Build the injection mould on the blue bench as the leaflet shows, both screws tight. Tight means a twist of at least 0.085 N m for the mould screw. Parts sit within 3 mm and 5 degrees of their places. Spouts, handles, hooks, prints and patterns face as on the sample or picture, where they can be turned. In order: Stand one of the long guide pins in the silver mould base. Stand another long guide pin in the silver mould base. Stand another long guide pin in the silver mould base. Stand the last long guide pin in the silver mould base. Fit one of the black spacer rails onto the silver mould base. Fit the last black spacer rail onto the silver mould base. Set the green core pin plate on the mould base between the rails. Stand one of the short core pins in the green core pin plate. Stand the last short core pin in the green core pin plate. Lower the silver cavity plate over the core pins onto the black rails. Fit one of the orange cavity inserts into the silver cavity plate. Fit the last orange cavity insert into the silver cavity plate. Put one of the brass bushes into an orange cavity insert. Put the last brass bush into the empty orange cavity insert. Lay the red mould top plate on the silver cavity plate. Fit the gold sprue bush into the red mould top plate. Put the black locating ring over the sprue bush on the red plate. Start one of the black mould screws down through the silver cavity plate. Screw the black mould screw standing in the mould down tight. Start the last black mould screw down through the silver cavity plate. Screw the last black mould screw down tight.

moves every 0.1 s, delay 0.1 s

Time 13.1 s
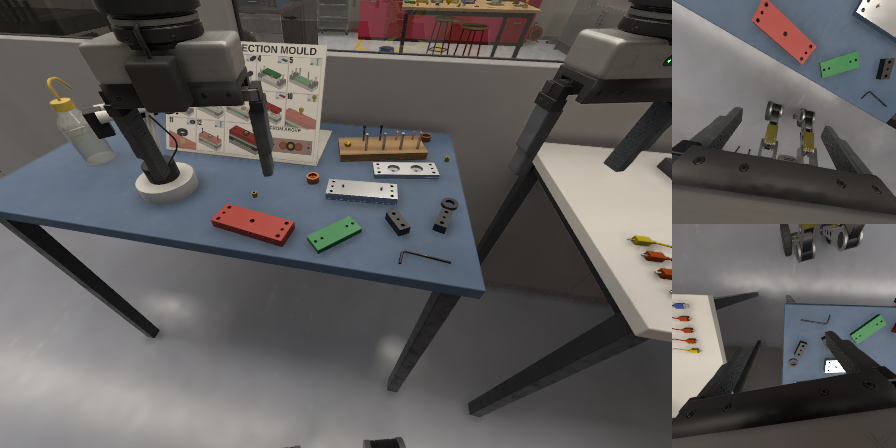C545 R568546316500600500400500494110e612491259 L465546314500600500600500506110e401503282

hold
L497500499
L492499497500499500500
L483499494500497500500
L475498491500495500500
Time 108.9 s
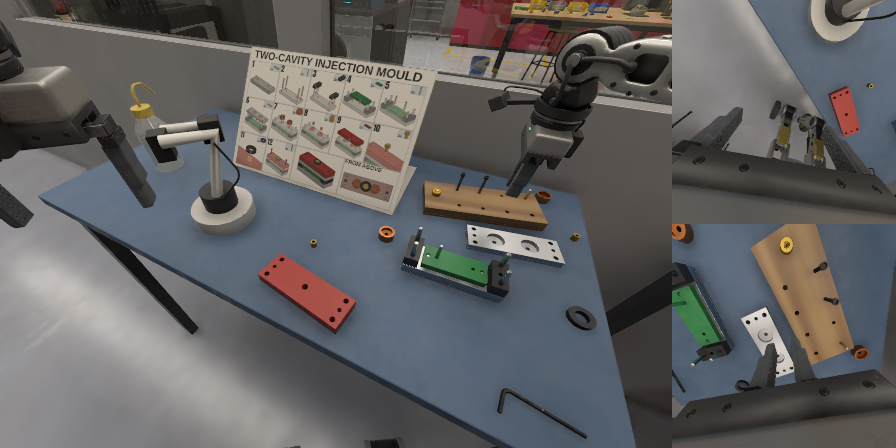C545 R586580350499600500545501589021e612521282 L432551303500600500597500526110e378513259

R544501531
R540504529
R533510525
R523514517
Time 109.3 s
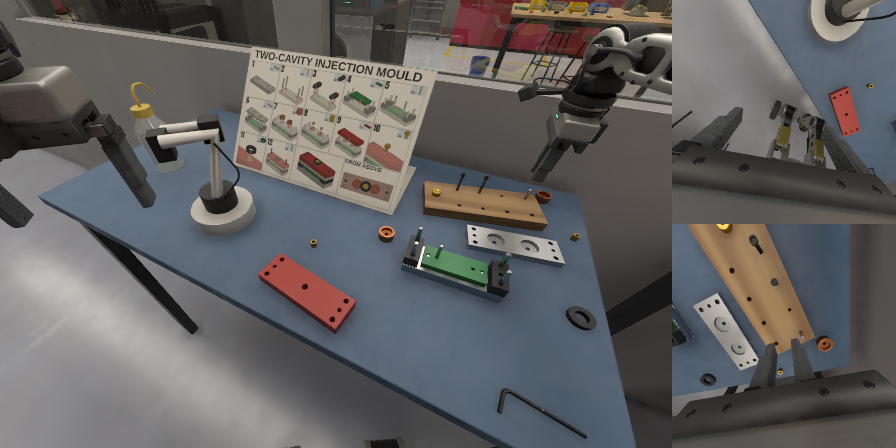C545 R604581362499600500545501589021e606523289 L432551303500600500597500526110e378513259

R511514509
R504510504
R501505502
hold
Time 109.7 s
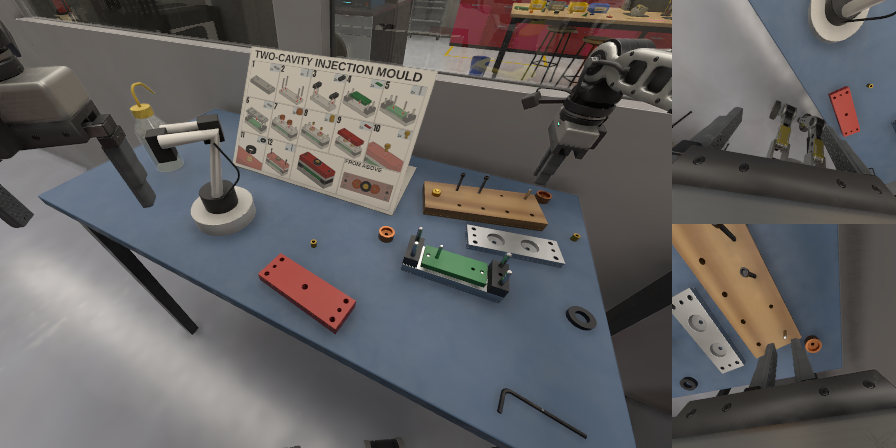C545 R609586366500600500545500589021e601527294 L432551303500600500597500526110e378513259

hold
hold
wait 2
R500505500
R500510501499501500500
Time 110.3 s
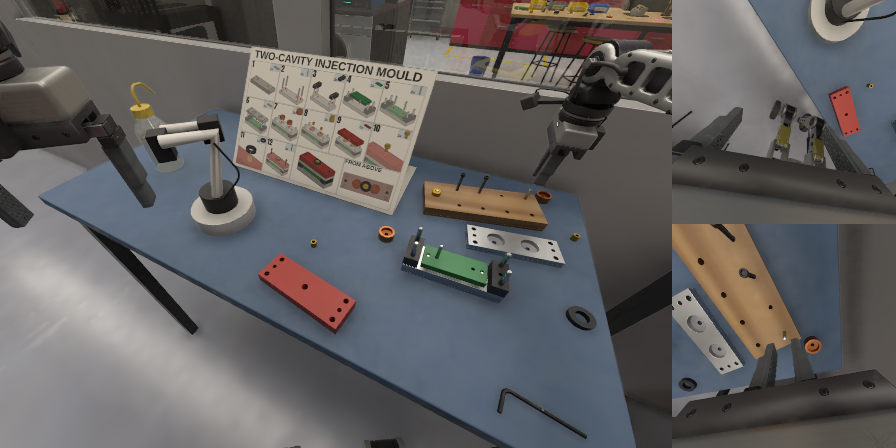C545 R609586366500600500545500589021e600527294 L432551303500600500597500526110e378513259

R500514501
R499516501
R500516500
R500515500
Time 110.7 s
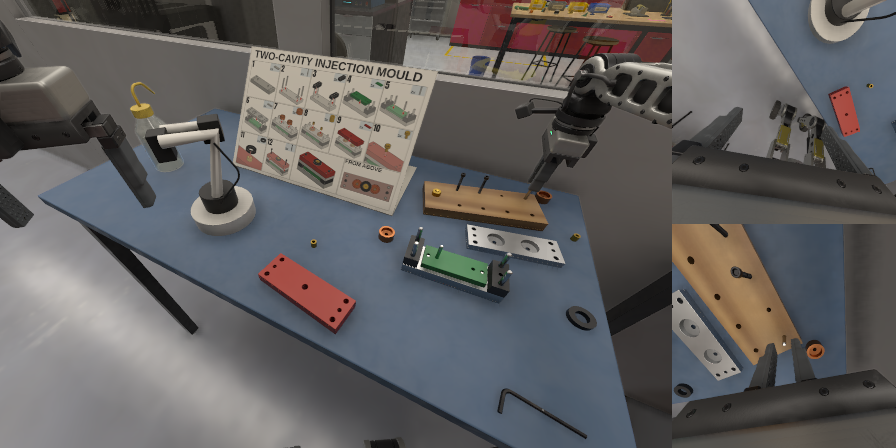C545 R609591366500600499546501589021e599530295 L432551303500600500597500525110e378513259

R500511500
R500508500
hold
hold
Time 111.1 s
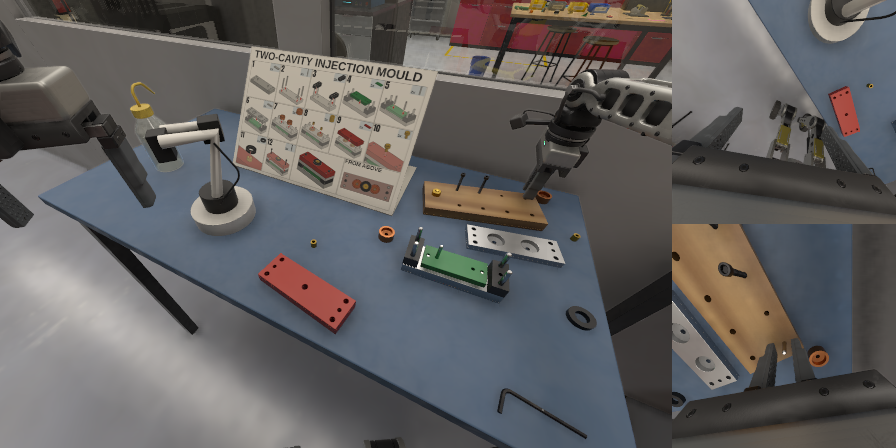C545 R609596366500600499546501589021e599532296 L432551303500600500597500526110e378513259

R500500500
hold
hold
R500500500500500500479
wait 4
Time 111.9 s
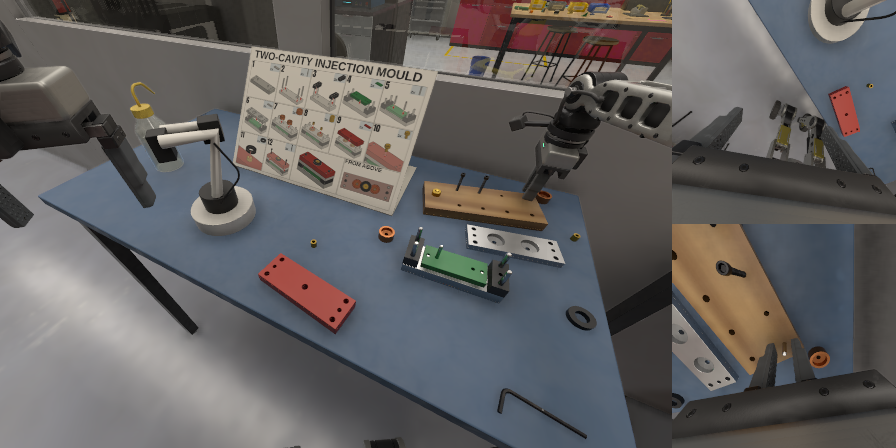C545 R609597366500600499546501589021e599532296 L432551303500600500597500526110e378513259

hold
hold
hold
R500496500
R500490500
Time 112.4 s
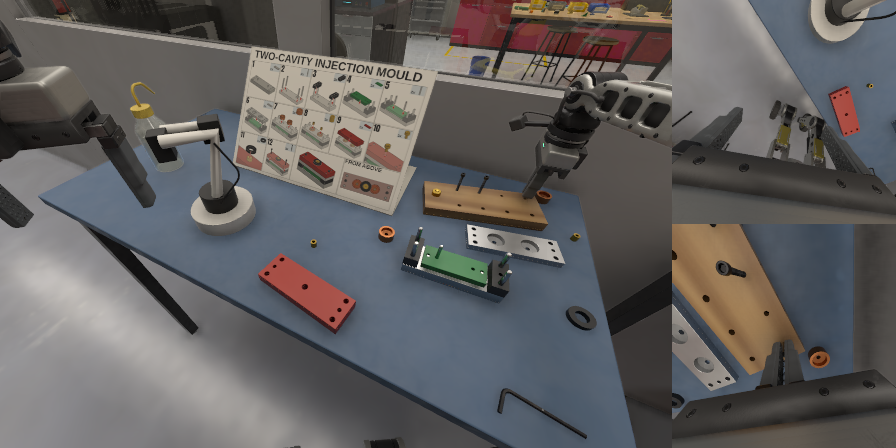C545 R609597366500600499546501589004e599532296 L432551303500600500597500526110e378513259

R500482500
R500477500
R497472496e506482494
R490470489
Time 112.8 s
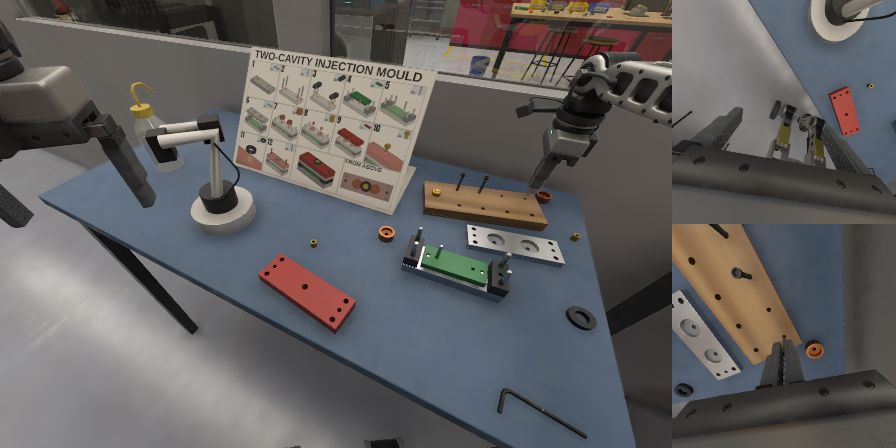C545 R609589366500600499546501589004e599529295 L432551303500600500597500526110e378513259

R481474480
R471486470
R466496464
R463500462
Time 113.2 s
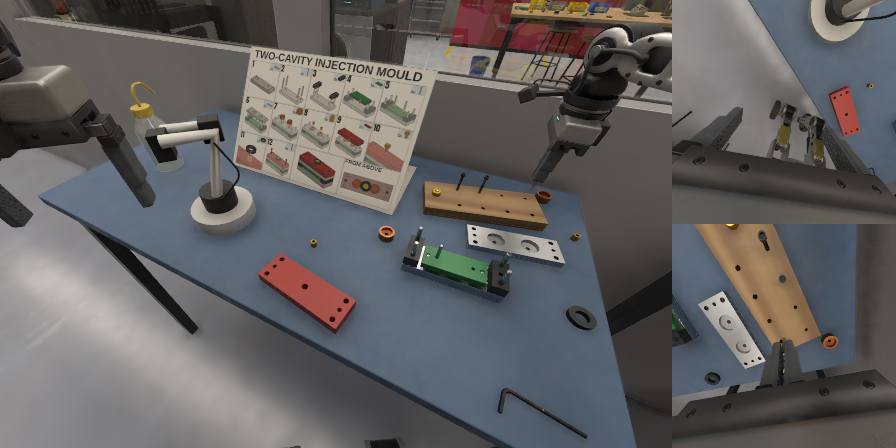C545 R599580356500600500546500589004e608522287 L432550303500600500597500526110e378513259

R462501462
R462501462
R462501462
R462501461
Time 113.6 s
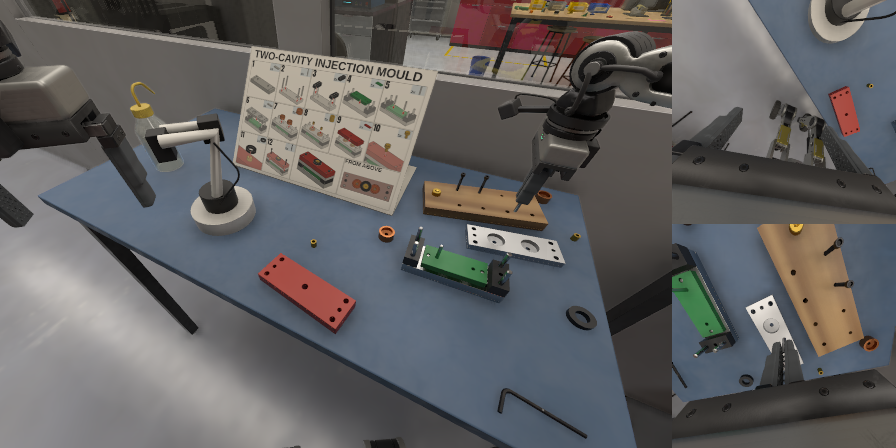C545 R583580340500600500546500589004e616521277 L432550303500600500597500526110e378513259

R462501461e505497491
R462502462e502497496
R465504465e500497499
R471510471500499501500
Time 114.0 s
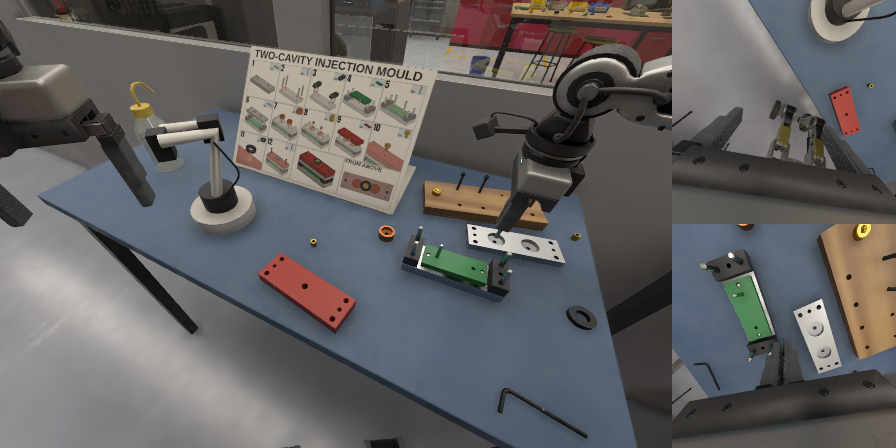C545 R567580324500600500546500589004e618520273 L432550303500600500597500526110e378513259

R479514479
R489514489
R495511496
hold
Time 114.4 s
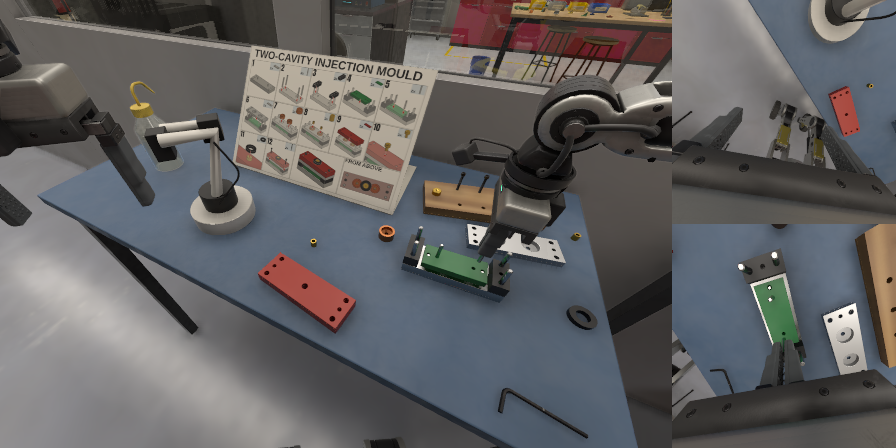C545 R560585316500600500545500589004e618521274 L432550303500600500597500526110e378513259

hold
hold
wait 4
R501505500500500499500
R501509501
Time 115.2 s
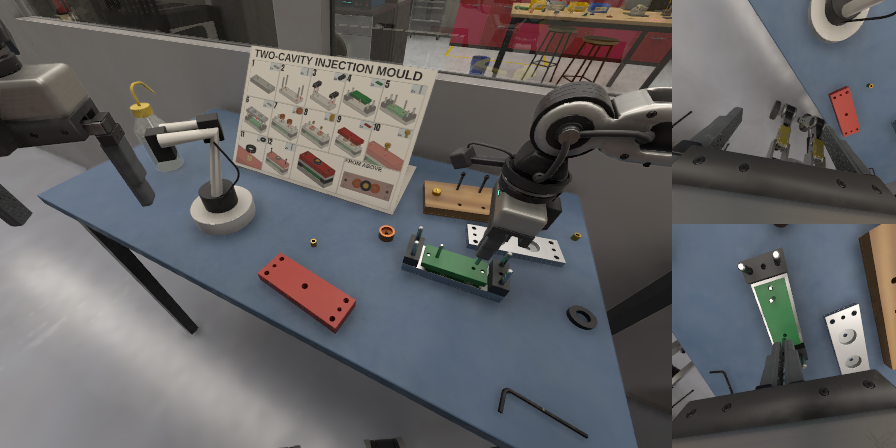C545 R559586316499600500545500589004e618521274 L432550303500600500597500526110e378513259

R500510501
R500508500
R500507500
R500508500
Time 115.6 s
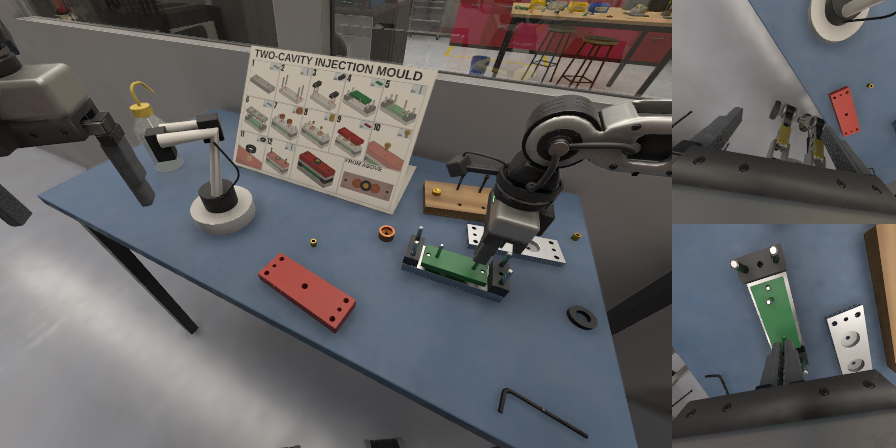C545 R560590316500600500545500589004e617522275 L432550303500600500597500526110e378513259

R500509500
R500508500
R500505500
hold
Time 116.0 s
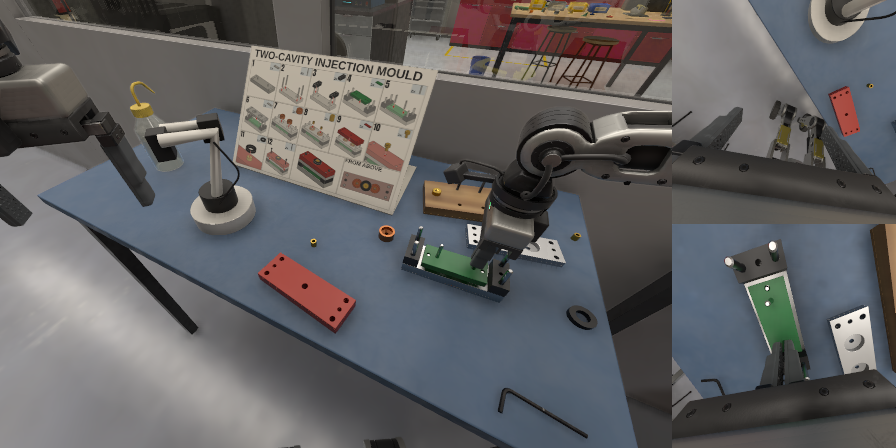C545 R560593316500600500545500589004e617523276 L432550303500600500597500526110e378513259

hold
R500504500500500500514
hold
hold
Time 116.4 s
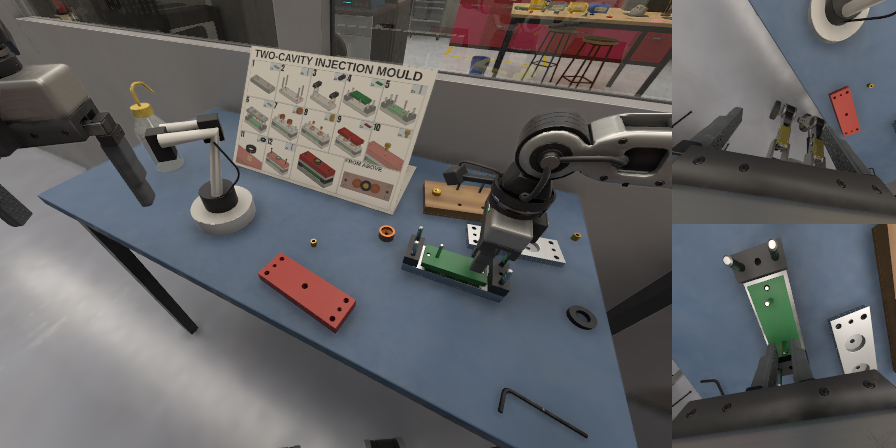C545 R560594316501600500545500589018e617523276 L432550303500600500597500526110e378513259

R500499500
R500496500
R500490500
R500483501
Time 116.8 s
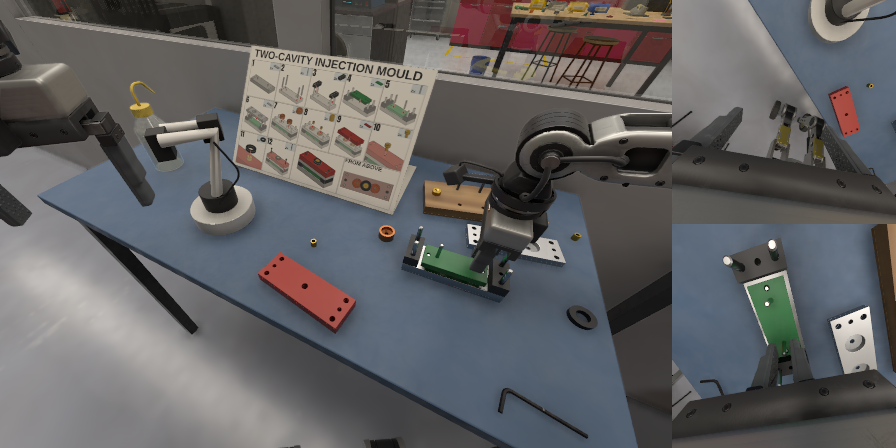C545 R560593316500600500545500589018e617523276 L432550303500600500597500526110e378513259

R501476502
R507476509500497500525
R516480522500493500500
R528490528499491500540
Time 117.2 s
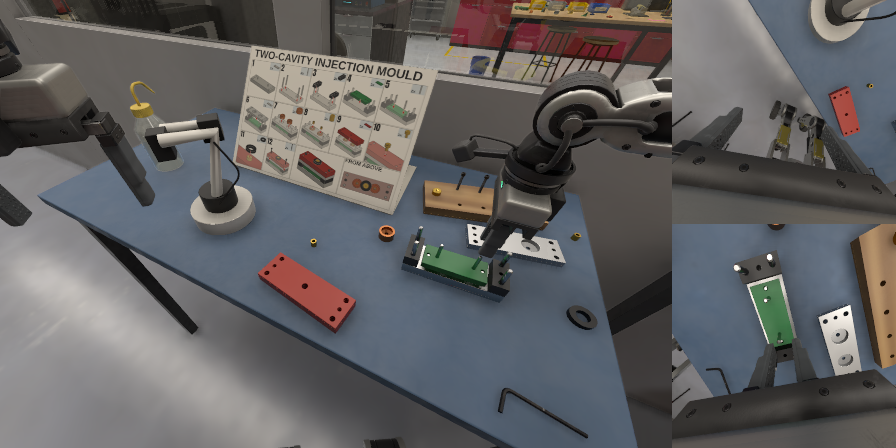C545 R562583319500600500542500591039e618521274 L432550303500600500597500526110e378513259

R538499527500491500530e504502494
R544508522500492500515e506504491
R546512519500494500500e506506491
R539518516500496500500e505507493
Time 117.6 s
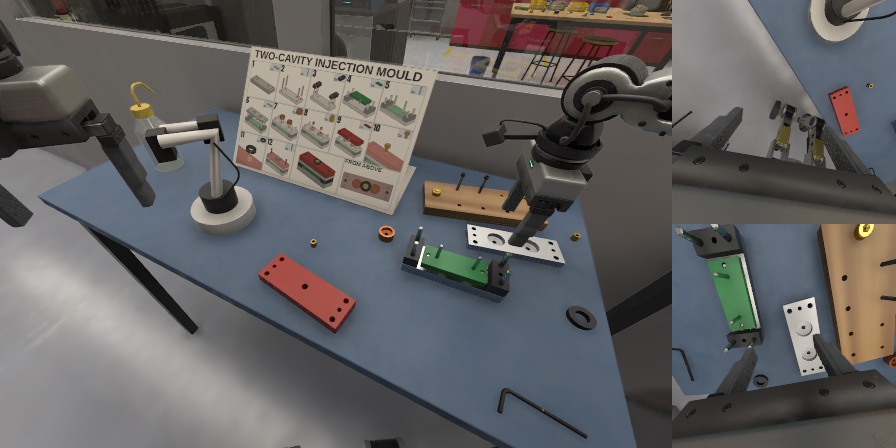C545 R578584330500600499531501595079e619522272 L432550303500600500597500525110e378513259

R526523513
R514523509
R506518504
R501511501
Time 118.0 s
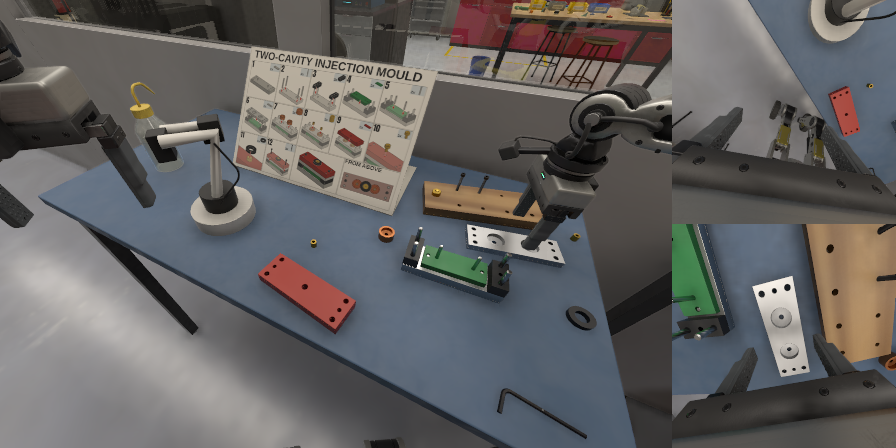C545 R588593335500600499528501596079e620525271 L432551303500600500597500526110e378513259

hold
R500501500
hold
R500500500
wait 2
R500506501
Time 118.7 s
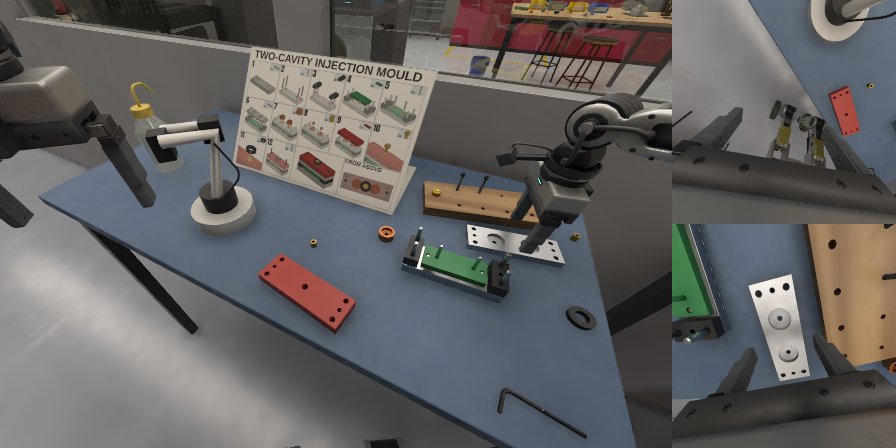C545 R588595335500600500528500596079e620526272 L432551303500600500597500526110e378513259

R500513501
R500518501
R500518500
R500515500
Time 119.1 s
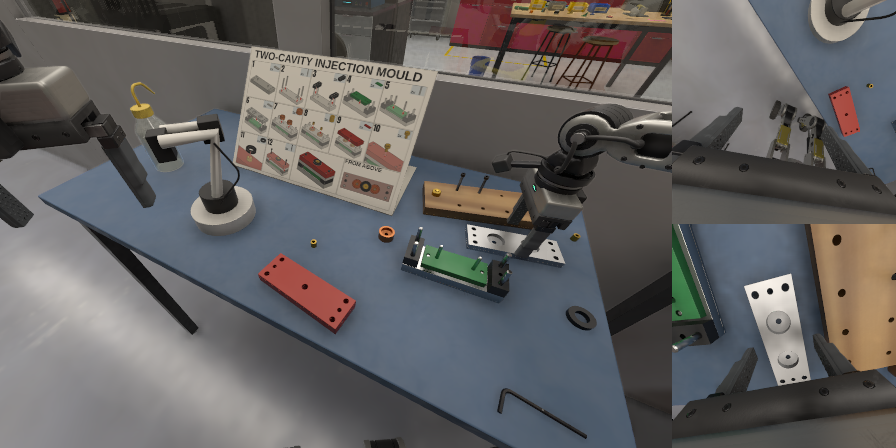C545 R588600335500600500528500596079e619527273 L432551303500600500597500526110e378513259

R500510500
R500505500
hold
hold
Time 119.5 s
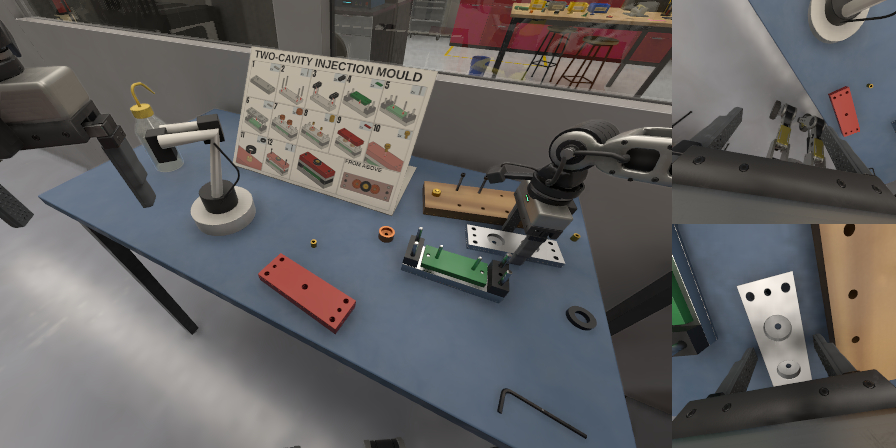C545 R588604335500600500528500596079e619529273 L432551303500600500597500526110e378513259

R500500500501500500460
R500500500501500500460
R500500500500500500460
R500500500500500500490
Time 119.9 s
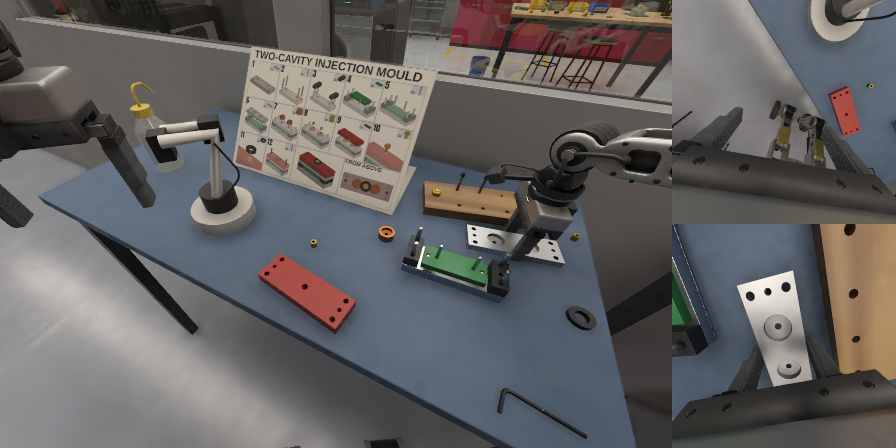C545 R588604335500600500528500596058e619529273 L432551303500600500597500526110e378513259

R500499500500500500490
R500493500500500500490
R499484500
R495471500
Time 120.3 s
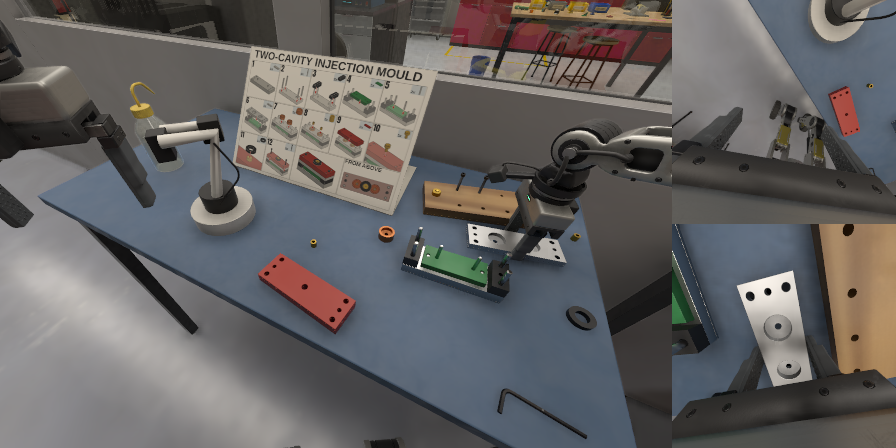C545 R588603335500600500528500596058e619528273 L432551303500600500597500526110e378513259

R488462499500501500500
R474462497500503500500e496485504
R460466494500505500500
R453470493499506500500
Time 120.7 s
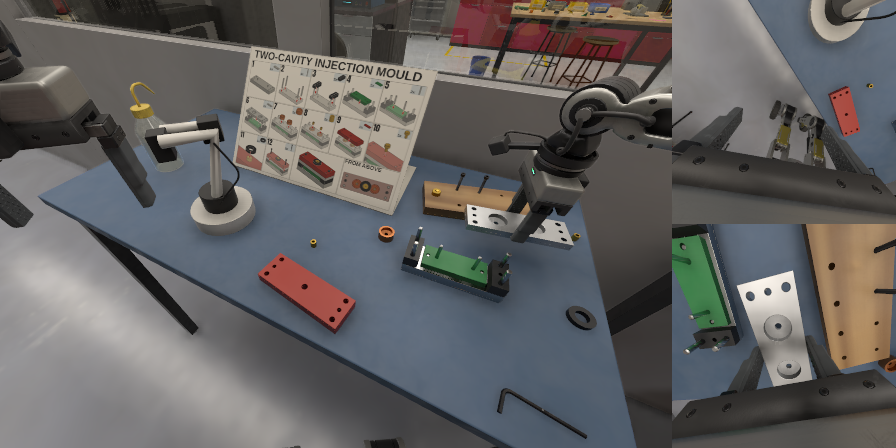C545 R580588334500600500531500595058e619524273 L432550303500600500597500526110e378513259

R453473493499506500500
R458480494500505501500
R465490495500504501500
R478501497500503500500
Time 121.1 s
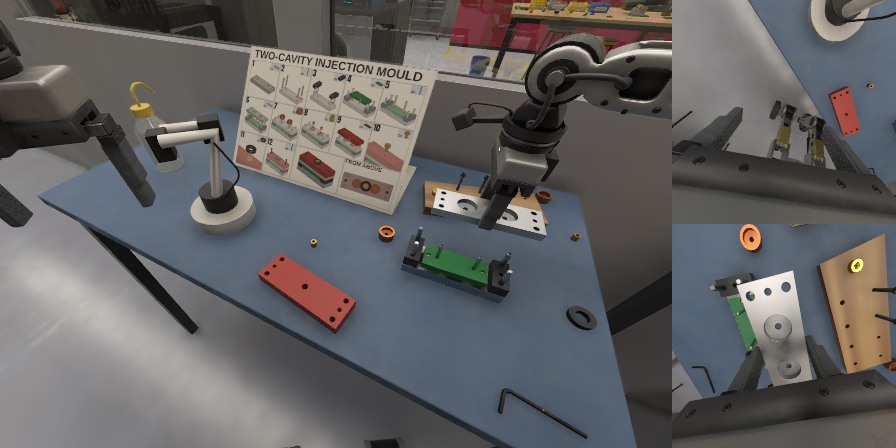C545 R562578331500600500539500592058e613519280 L432550303500600500597500526110e378513259

R491508499
R499508499
hold
R500499500
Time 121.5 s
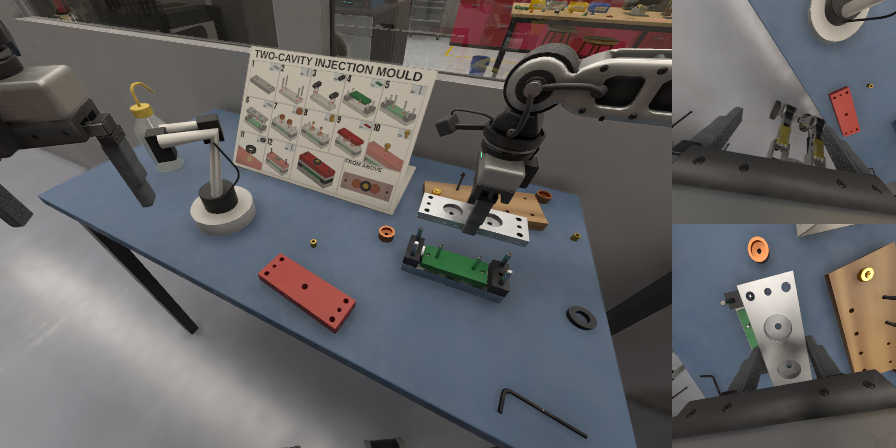C545 R558581331500600500541500591058e611519283 L432550303500600500597500525110e378513259

hold
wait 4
R498499495e501496498
R495499489
R491500482
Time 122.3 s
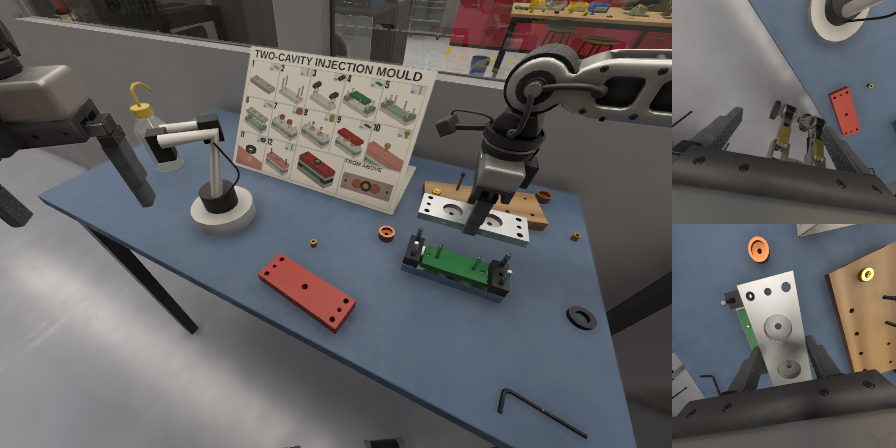C545 R557581330500600500541500591058e611518282 L432550303500600500597500526110e378513259

R489502477
R491505478
R493509483
R496510491
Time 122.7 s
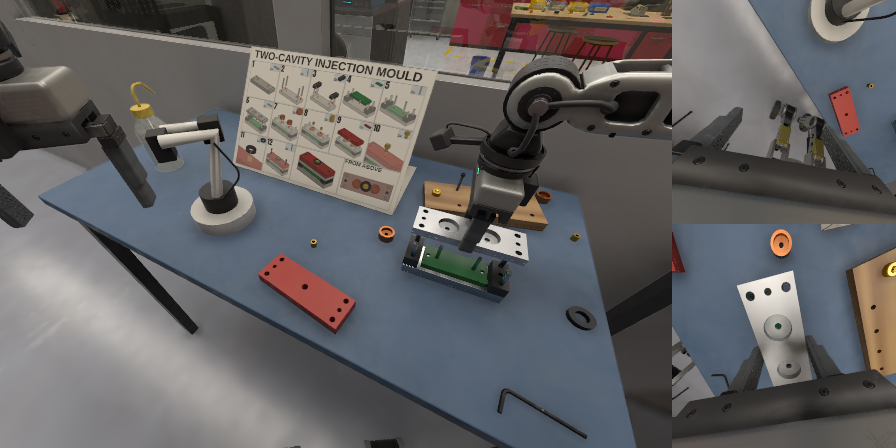C545 R553583322500600500541500591058e612519281 L432551303500600500597500526110e378513259

R499508497
R500506500
R500506500
R500507500
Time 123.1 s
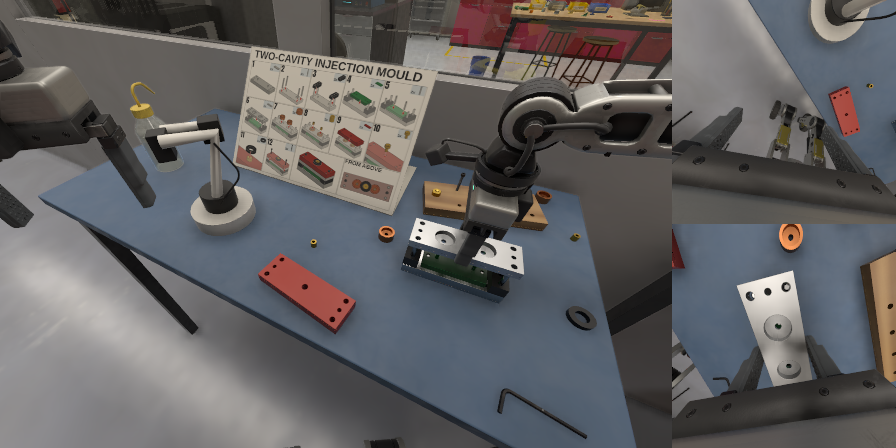C545 R552586319500600500541500591058e613520281 L432551303500600500597500526110e378513259

R500507500
R500504500
R500501500
hold
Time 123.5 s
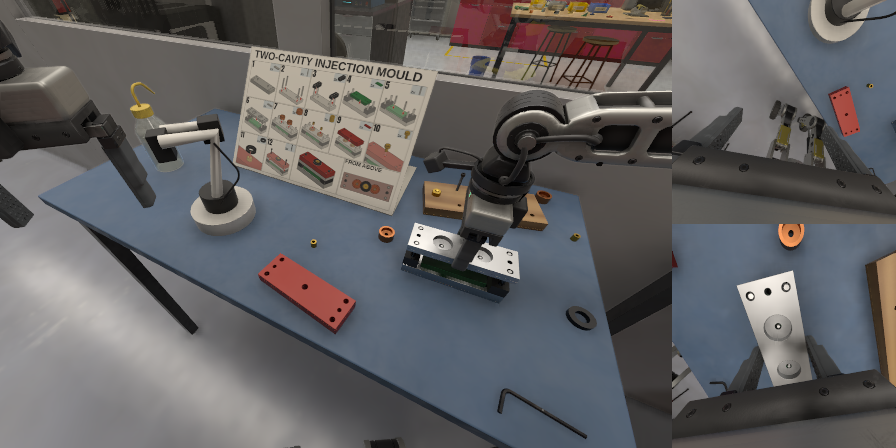C545 R552590319500600500541500591058e612521282 L432551303500600500597500526110e378513259

hold
R500503500
R500507500
R500509500
R500508500
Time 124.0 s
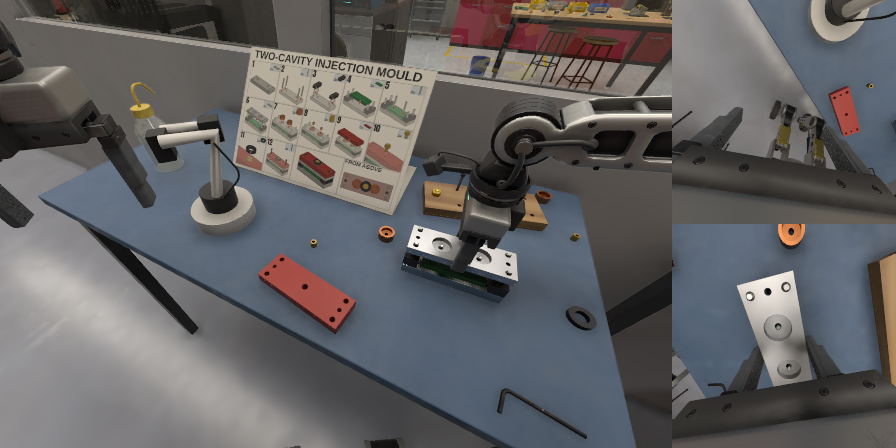C545 R553591319500600500541500591058e612522282 L432551303500600500597500526110e378513259

R500507500
R500505500
hold
hold
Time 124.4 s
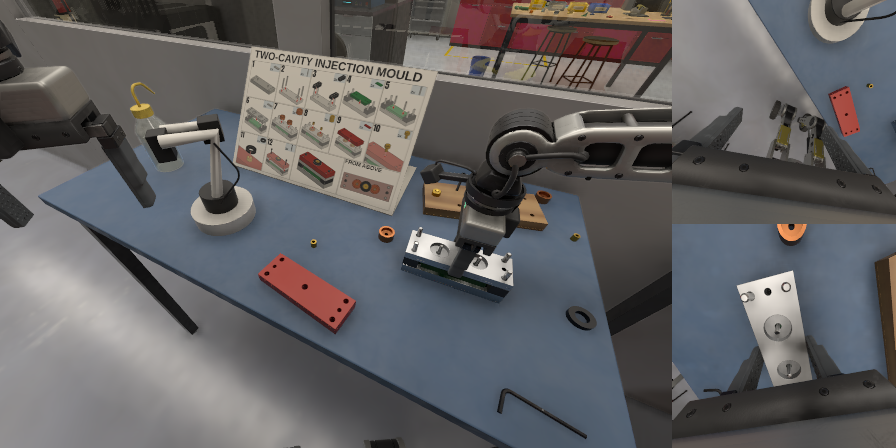C545 R553594320500600500541500591058e612523282 L432551303500600500597500526110e378513259

R500503500500500500510
R500503500500500500509
hold
hold
